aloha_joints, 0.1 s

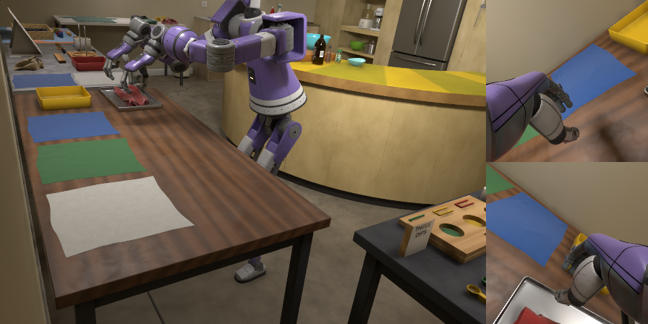R joints 63 33 -22 104 32 -95 25, 566 -223 1020, -1 -1 -100, 100 1 -1, 37, tips 15 21 124, 23 73 125, 7 72 125, -10 40 66. L joints 102 22 -83 97 46 -86 75, 556 -1 1021, 0 0 -100, -100 -2 0, 36, tips 15 -21 124, 24 -73 125, 6 -72 125, -10 -40 66. Torso joints 471. Base. Camera 953 1445 1409, -48 -77 -41, -86 50 8
[1.776, 0.377, -1.440, 1.699, 0.804, -1.497, 1.316, 0.38, 0.015, -0.021, 0.124, 0.024, -0.073, 0.125, 0.006, -0.072, 0.125, -0.010, -0.040, 0.066, 1.096, 0.572, -0.389, 1.816, 0.567, -1.655, 0.442, 0.38, 0.015, 0.021, 0.124, 0.023, 0.073, 0.125, 0.007, 0.072, 0.125, -0.010, 0.040, 0.066, 0.471, 0.000, 0.000, 0.000]

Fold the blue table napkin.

[1.765, 0.469, -1.418, 1.679, 0.818, -1.433, 1.223, 0.38, 0.015, -0.021, 0.124, 0.023, -0.073, 0.125, 0.006, -0.072, 0.125, -0.010, -0.040, 0.066, 1.159, 0.464, -0.473, 1.752, 0.477, -1.660, 0.495, 0.38, 0.015, 0.021, 0.124, 0.023, 0.073, 0.125, 0.007, 0.072, 0.125, -0.010, 0.041, 0.065, 0.471, 0.000, 0.000, 0.000]
